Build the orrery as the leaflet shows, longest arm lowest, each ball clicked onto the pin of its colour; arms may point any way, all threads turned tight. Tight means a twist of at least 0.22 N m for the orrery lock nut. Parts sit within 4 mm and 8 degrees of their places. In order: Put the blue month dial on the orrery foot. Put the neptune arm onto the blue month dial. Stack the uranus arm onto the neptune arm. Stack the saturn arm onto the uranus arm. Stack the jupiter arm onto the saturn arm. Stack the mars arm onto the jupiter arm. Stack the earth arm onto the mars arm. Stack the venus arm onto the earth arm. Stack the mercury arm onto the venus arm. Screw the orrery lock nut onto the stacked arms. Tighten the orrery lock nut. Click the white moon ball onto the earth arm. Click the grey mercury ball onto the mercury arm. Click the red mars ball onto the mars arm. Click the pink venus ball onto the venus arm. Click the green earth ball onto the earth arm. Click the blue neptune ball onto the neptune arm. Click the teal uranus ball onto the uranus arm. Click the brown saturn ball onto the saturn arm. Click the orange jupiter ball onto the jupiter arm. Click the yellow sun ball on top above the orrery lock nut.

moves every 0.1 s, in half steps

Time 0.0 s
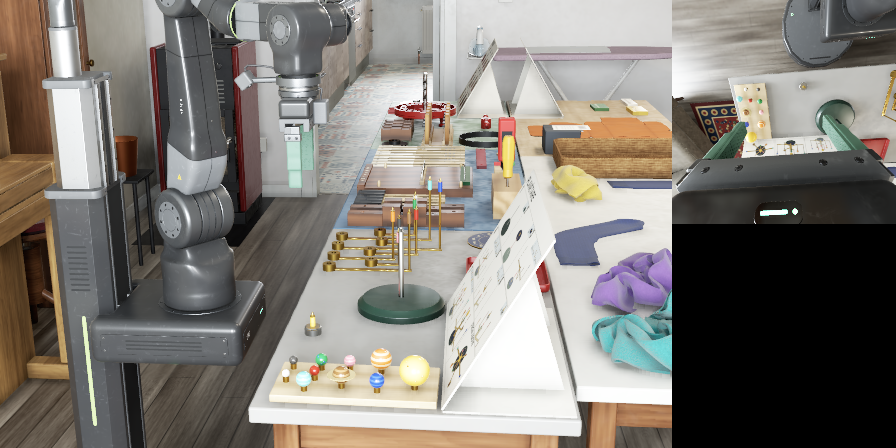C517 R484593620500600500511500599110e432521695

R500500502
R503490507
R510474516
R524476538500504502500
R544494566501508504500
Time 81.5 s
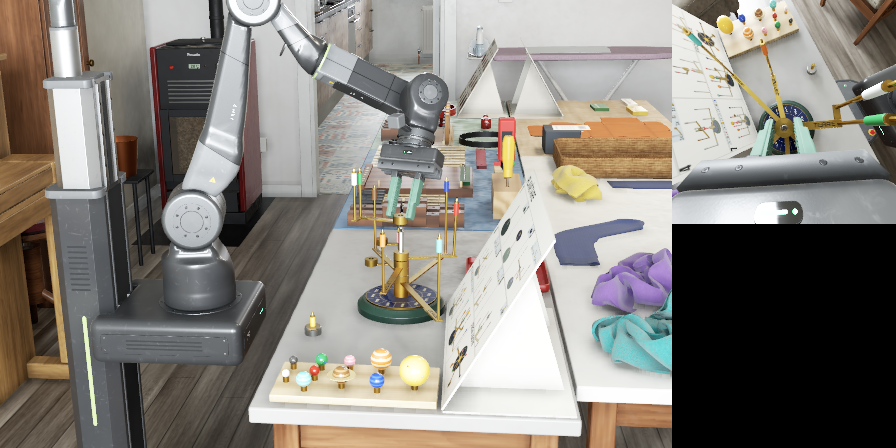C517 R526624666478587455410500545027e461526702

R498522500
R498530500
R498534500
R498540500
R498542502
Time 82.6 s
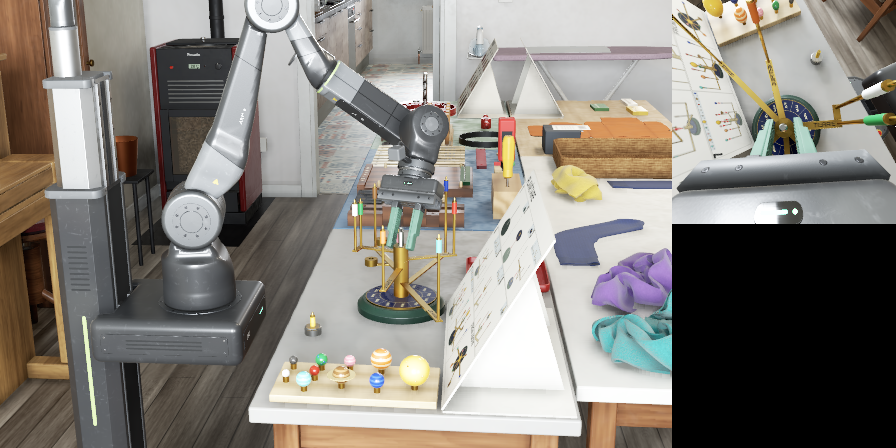C517 R526638666477586455410500544027e469529702

hold
hold
R498498502500500500513
hold
R498498500
hold
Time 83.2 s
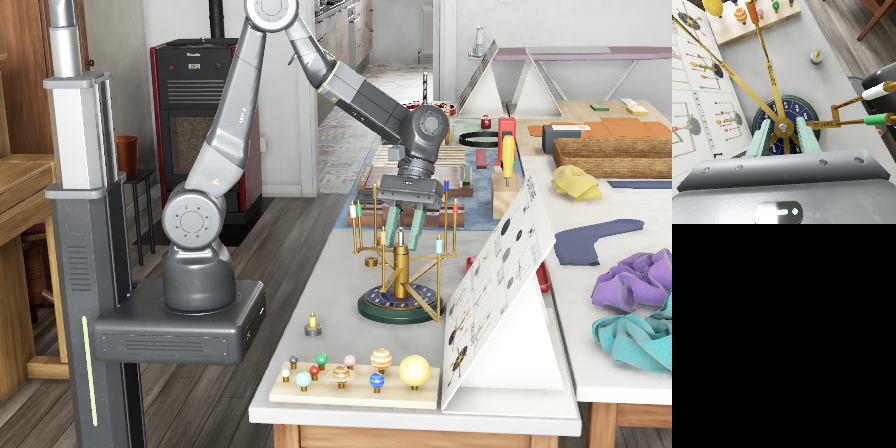C517 R526638666478587455410500544040e469529702

hold
hold
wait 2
R498478500
R498454502
R496428510500498498500
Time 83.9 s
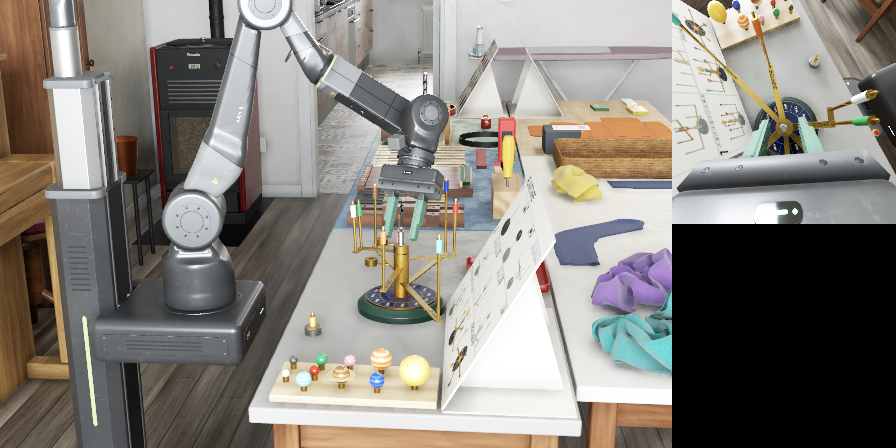C517 R526631666478587455410500544040e466528702

R495412519500494500500
R490410539500484500500
R486422561500476500500
R483444580498472500500
R481468592500470500500
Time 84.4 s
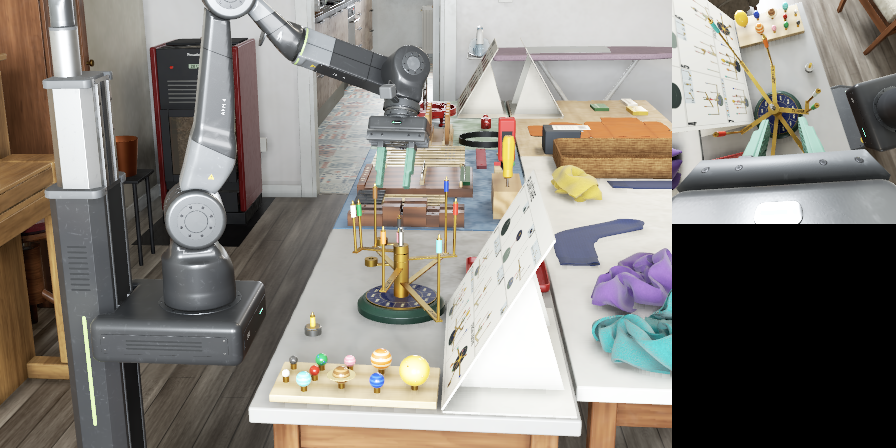C517 R523611682487586451403501526040e448523705

R478490598500468500500
R478504600500468502497
R480516600500468502500
R480528598502466500500
R481542592502466500500
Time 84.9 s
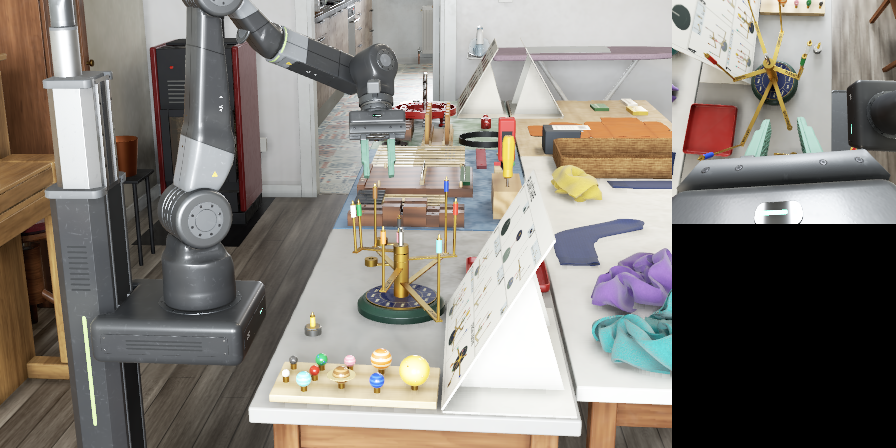C517 R517615709503586449400500495037e441522708

R484554587502466500500
R486570577502468500500
R488582565502470500500
R492592549502472500500
R494600536502474500500
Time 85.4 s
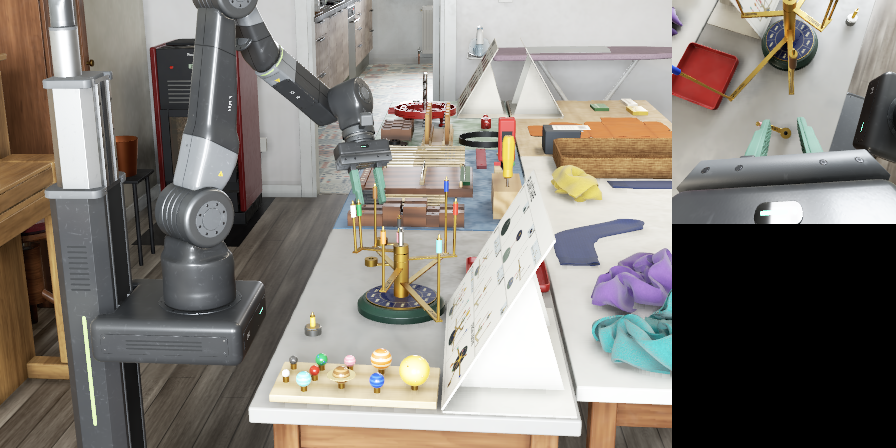C517 R515635727517586452406500467037e446524718

R497602520502482500500
R496598510502492500500
R497580504
R498556500
R498528498
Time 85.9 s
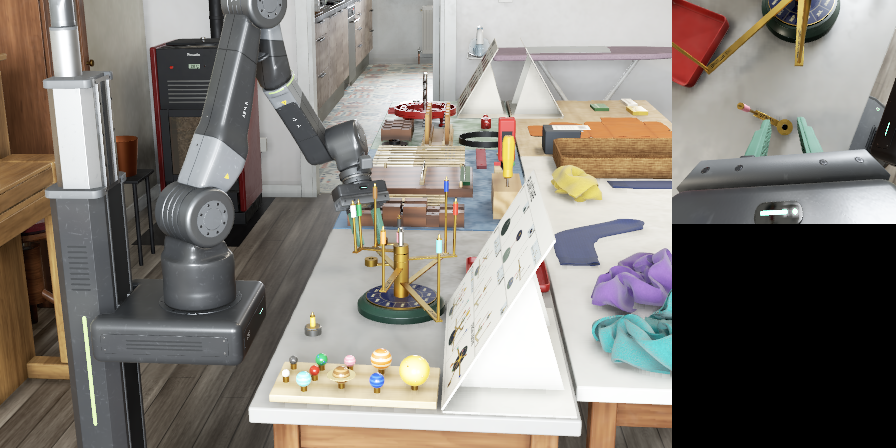C517 R514656729519586453408500461037e458530731

R498508498502500500500
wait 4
R500500498
hold
hold
R500498498
hold
R500502498
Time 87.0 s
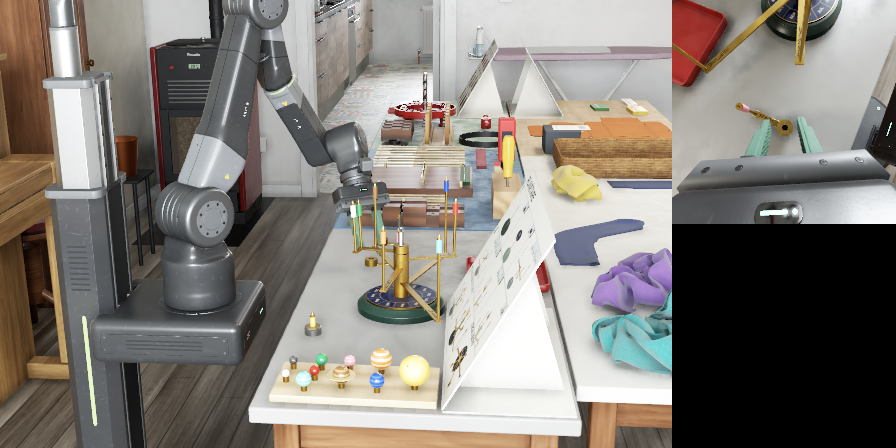C517 R514657729519587454408500461037e459530731

R498518498
R498532498
R500536498
R500530498
R498518500
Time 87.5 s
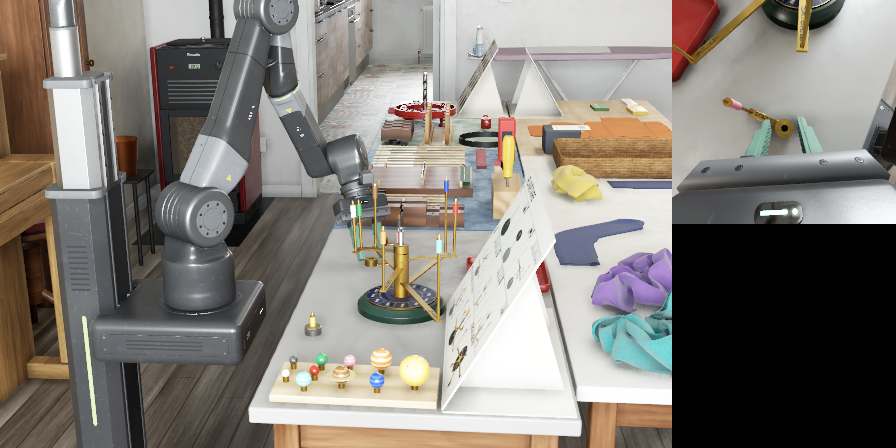C517 R515664729519587454408500461037e464533736

hold
hold
R498498498500498500478
hold
hold
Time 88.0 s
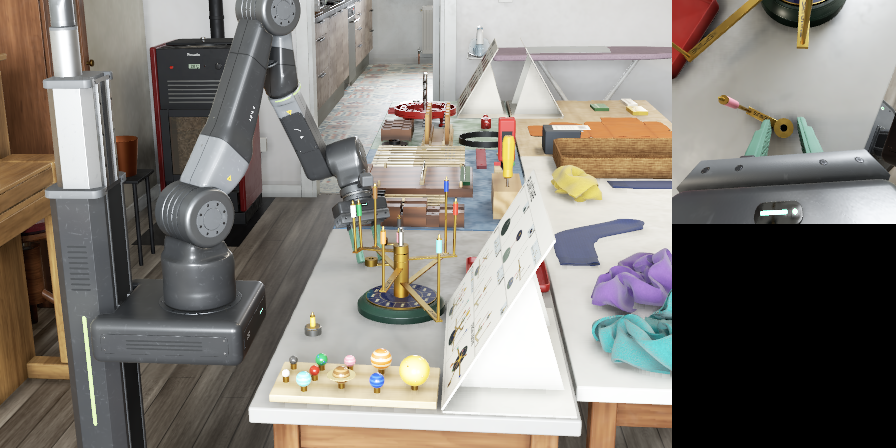C517 R514665729520586454408500461037e464534736

hold
hold
hold
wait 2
R500478498
R500452498
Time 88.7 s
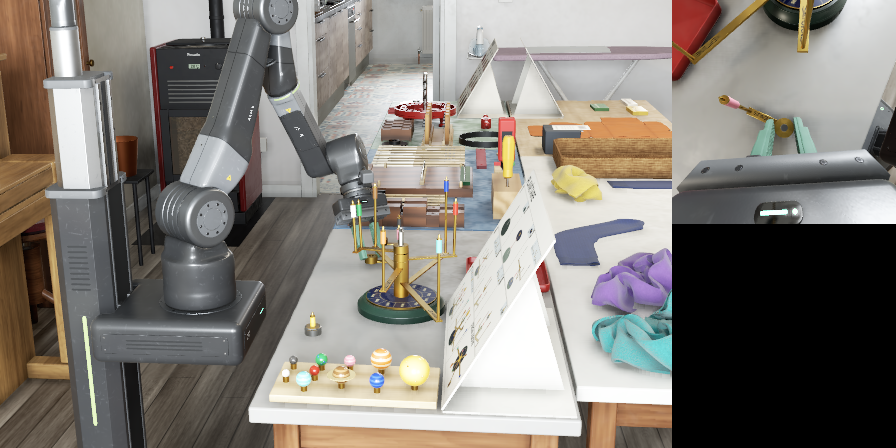C517 R514662729520587454408500461027e463533735

R498422498
R498402498
R501392496
R501392492500504500500
R501396484500514500500
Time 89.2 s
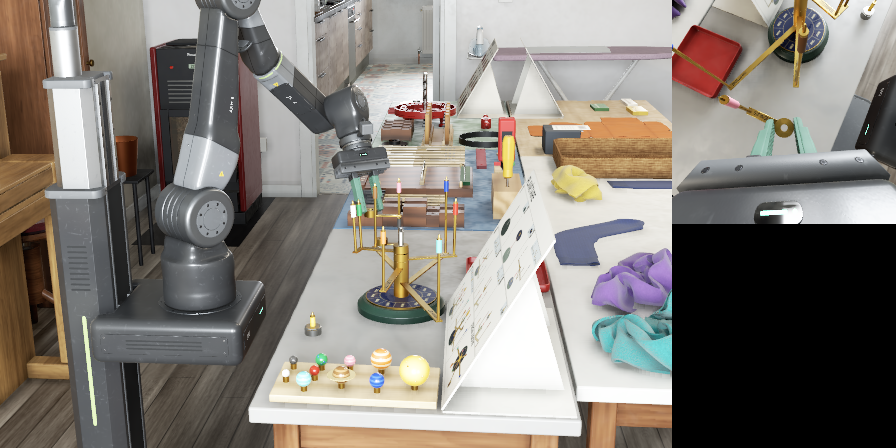C517 R515638728519587454408500461027e447524719

R502402474498522500500
R504412464498530500500
R505424456500536500500
R509440447500538500500
R512454439498536500500
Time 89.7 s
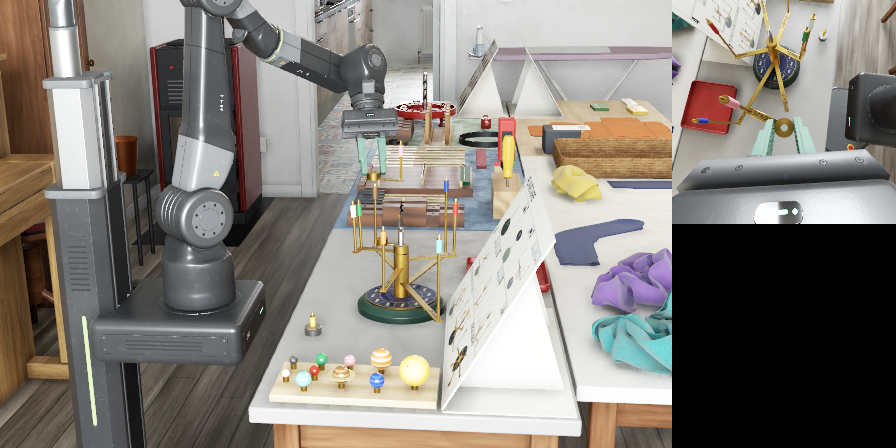C517 R516614716504587451400500492027e440522710

R512468435498536500500
R511480433498536500500
R511490431498536500500
R511498431498536500500
R511502433500538500500
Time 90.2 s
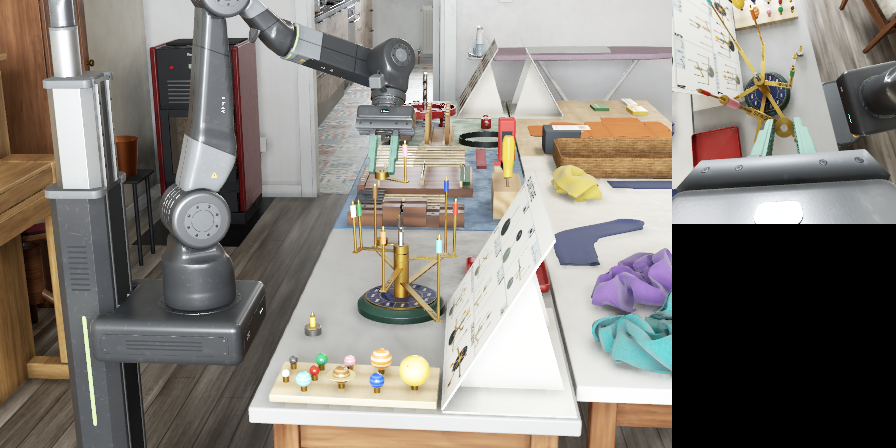C517 R519611698487587452404500527027e444522708

R511506433500536500500
R513510431498536500500
R513512429498536500500
R514514427498536500500
R514516425500536500500
